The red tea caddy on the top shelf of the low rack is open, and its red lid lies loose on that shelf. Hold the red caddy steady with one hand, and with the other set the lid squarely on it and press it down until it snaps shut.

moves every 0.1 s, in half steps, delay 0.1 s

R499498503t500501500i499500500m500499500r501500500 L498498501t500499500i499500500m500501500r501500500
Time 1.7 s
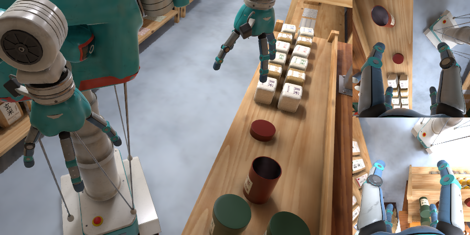C544 R456592323500600500594500534126t500427623i572500623m500572623r428500623e384547325 L540581383500600500406500466126t500573623i573500623m500427623r427500623e559540451

R505500501498500497500t500509500i491500500m500491500r509500500 L501502495t500491500i491500500m500509500r509500500
R514506501498500492500t500512500i488500500m500488500r512500500 L506512483t500488500i488500500m500512500r512500500
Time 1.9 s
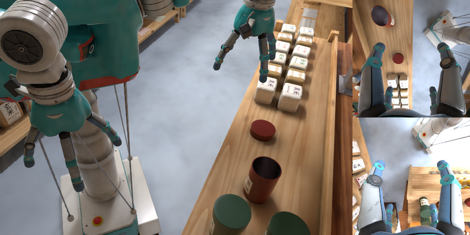C544 R457592323501600500594499534126t500430624i570500624m500570624r430500624e384547325 L540581382500600501406500466126t500570623i570500624m500430624r430500624e559540451

R527512498496500486500t500508500i495500500m500495500r505500500 L511522471t500489500i489500500m500511500r511500500
R536518498495500480500t500506501i489500502m500489502r511500502 L515532459t500492500i491500500m500509500r509500500
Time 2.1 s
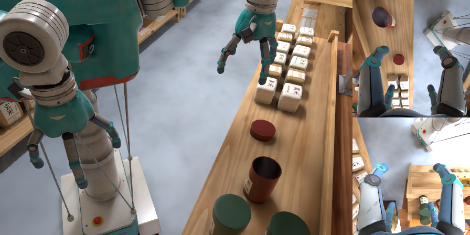C544 R460594323505600499594495534111t500438623i562500624m500562624r438500624e385549325 L541584379500600500406500466109t500561623i561500623m500439624r439500623e560541448

R545524497491500473500t500498500i498500500m500498500r502500500 L517542446t500494500i496500500m500504500r504500500
R552526498491500468500t500499499i498500499m500498499r502500499 L520548435i496500500m500504500r504500500
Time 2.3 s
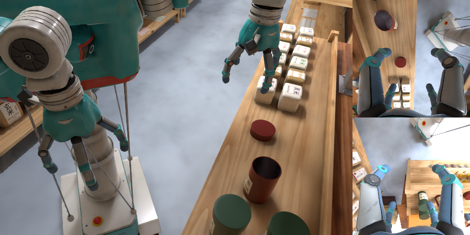C544 R465596323515599496593487535106t500439624i558500625m500558625r442500625e384551324 L543589373500600501406500466101t500557624i558500624m500443624r442500624e561543443

R557526499490500467500t500501499 L524552430t500499501i489500501m500511501r511500501
R560524500490500464500t500510501i486500501m500486501r514500501 L525556428t500502500i498500500m500502500r502500500
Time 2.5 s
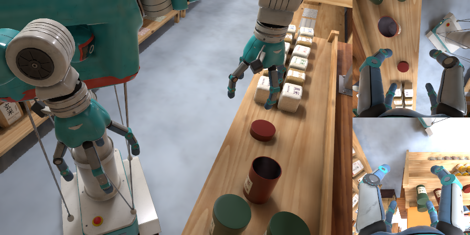C544 R469599322524597494591480535108t500438623i559500624m500559624r441500624e384553324 L545593368500600501406500466098t500555624i556500624m500444624r444500624e561545439

R558520501490500464500t500501500i499500500m500499500r501500500 L524558426t500497500i492500500m500508500r508500500
R556514500490500464500i503500499m500503499r497500499 L526558425497500499500t500485499i480500498m500520498r520500498
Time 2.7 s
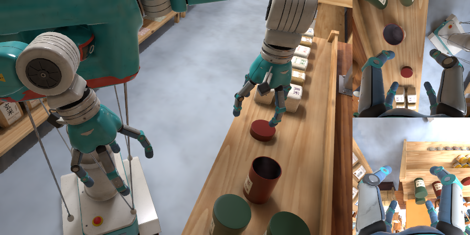C544 R478602322539591489587467536096t500444624i552500624m500552624r448500624e385558324 L549601358500600501406500466094t500556624i552500624m500448624r448500624e561550428

R554510501490500464500t500497499 L524556430t500499499i504500499m500496499r496500499
R551508500489500465500 L523550436e487526443
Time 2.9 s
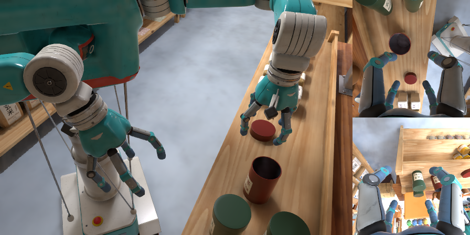C544 R484603322551585486582457537104t500440623i558500623m500558623r442500623e385562323 L551607350500600500406500466076t500548623i542500623m500458623r458500623e560554421

R548504502488500463500 L516548449
R546500503489500462500i501500500m500501500r499500500e500528500 L510546466
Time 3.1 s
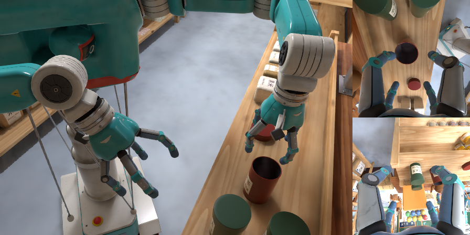C544 R490604322562577483576448540105t500441623i559500623m500559623r441500623e385565323 L553613343500600500406500466094t500554623i553500623m500447623r447500623e559557416

R542496505491500466500e501528502 L505540485i502500500m500498500r498500500
R538494506491500468500 L502528496
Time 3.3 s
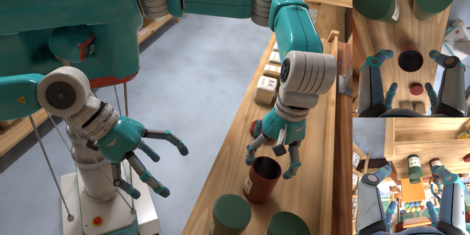C544 R494604322569570481570441541105t500441623i560500623m500560623r440500623e385567323 L554617342500600500406500466096t500555623i555500623m500445623r445500623e558558414

R529494506492500470500t500499500 L500514500
R521492504493500476500 L498504501
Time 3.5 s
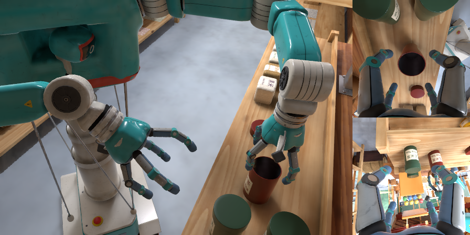C544 R498603322577561479563435543106t500441623i560500623m500560623r440500623e385570324 L554620341500600500406500466097t500555623i555500623m500445623r445500623e558560413

R515492503494500482500
R514494504496500486500
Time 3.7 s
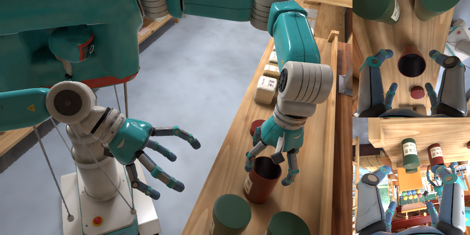C544 R501602322582553477557431545107t500440623i560500623m500560623r440500623e385575324 L554620341500600500406500467097t500555623i555500623m500445623r445500623e558560413

hold
hold
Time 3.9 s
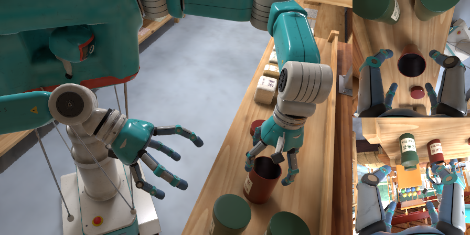C544 R502602323584550477554429545107t500440623i560500623m500560623r440500623e385576325 L554620341500600500406500466097t500555623i555500623m500445623r445500623e558560413

hold
hold
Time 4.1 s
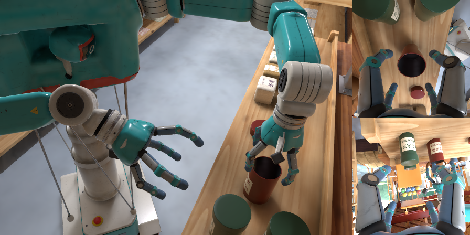C544 R502602323584550477554429545107t500440623i560500623m500560623r440500623e385577325 L554620341500600500406500466097t500555623i555500623m500445623r445500623e558560413

hold
hold
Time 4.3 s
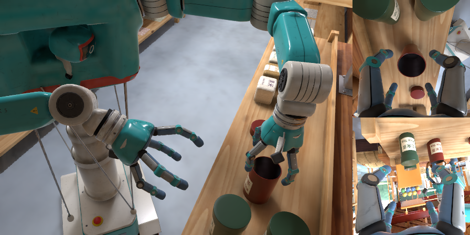C544 R502602323584550477554429545107t500440623i560500623m500560623r440500623e385577325 L554620341500600500406500466097t500555623i555500623m500445623r445500623e558560413

R498496501 L499494503
R499494503
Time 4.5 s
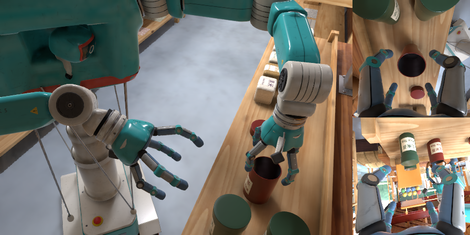C544 R502602323584550477554429545107t500440623i560500623m500560623r440500623e385577325 L554620341500600500406500466097t500555623i555500623m500445623r445500623e558560413

R499494503
hold
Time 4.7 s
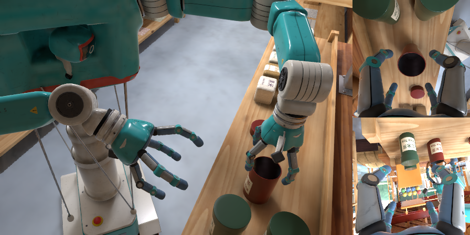C544 R502602323584550477554429545107t500440623i560500623m500560623r440500623e385577325 L554620341500600500406500466097t500555623i555500623m500445623r445500623e558560414

hold
R504496502499500494500 L497508499t500494500i495500500m500505500r505500500
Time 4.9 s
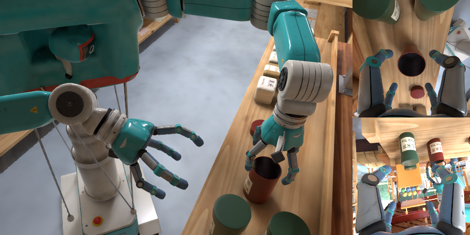C544 R502602323584550477554429545107t500440623i560500623m500560623r440500623e385577325 L554620341500600500406500466097t500555623i555500623m500445623r445500623e558560414

R507492505496500489500 L497522499
R513490506493500481500 L499532498i495500500m500505500r505500500
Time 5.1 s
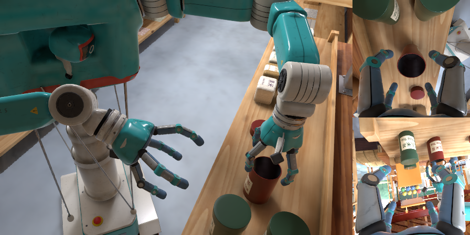C544 R502601323586546476552428546107t500440623i560500623m500560623r440500623e385579325 L554622341500600500406500467089t500551623i552500623m500448623r448500623e558561413

R517488506493500476500 L500532500i495500500m500505500r505500500
R518486508492500470500 L498528501i495500500m500505500r505500500
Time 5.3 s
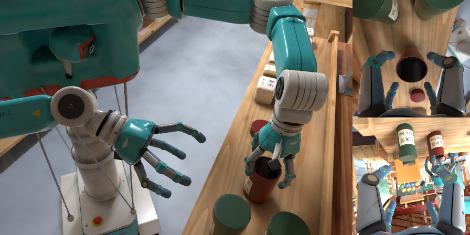C544 R505600323589538475545425548107t500440623i560500623m500560623r440500623e385583326 L554626341500600500406500466085t500549623i550500623m500450623r450500623e558563413

R518482510490500467500 L498520501t500499500i495500500m500505500r505500500
R514482513491500466500 Lt500498500i495500500m500505500r505500500
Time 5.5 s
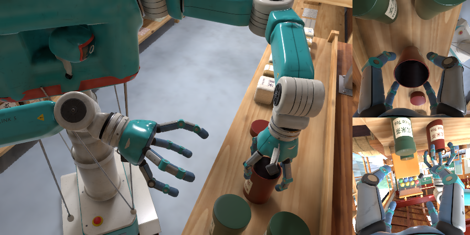C544 R507598324593526474536421551107t500440623i560500623m500560623r440500623e385591329 L554629341500600500406500466082t500549623i547500623m500453623r453500623e558564412

R509482511491500468500 Lt500497500i495500500m500505500r505500500
R504484511491500473500 L499496503t500496500i495500500m500505500r505500500
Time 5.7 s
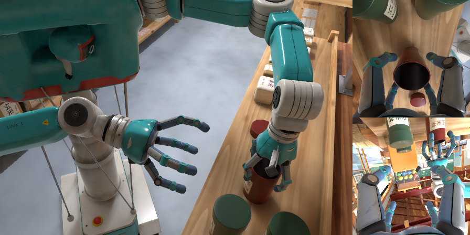C544 R508597325595517474528420552107t500440623i560500623m500560623r440500623e385594330 L554629341500600500406500466079t500548623i545500623m500455623r455500623e558564412

R503486510493500476500 Lt500495500i495500500m500505500r505500500
R501490506495500484500 Lt500495500i495500500m500505500r505500500
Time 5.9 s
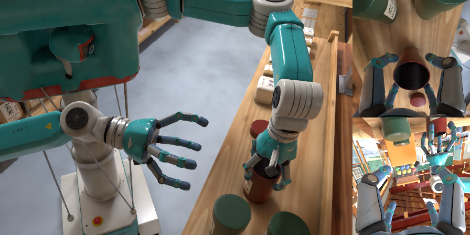C544 R508595326596505474519419555107t500440623i560500623m500560623r440500623e386604335 L554629341500600500406500466072t500545623i541500623m500459623r459500623e558564412

R500494504497500490500 Lt500495500i495500500m500505500r505500500
R499494503499500494500 Lt500495500i495500500m500505500r505500500
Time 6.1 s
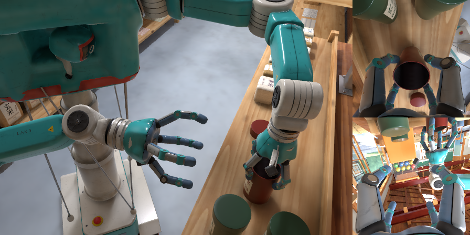C544 R508594326596502474517419556107t500440623i560500623m500560623r440500623e386605336 L554629341500600500406500466068t500542623i539500623m500461623r461500623e558564412

R499496503 Lt500495500i499500500m500500499r500500499
Li493500499m500507499r507500499
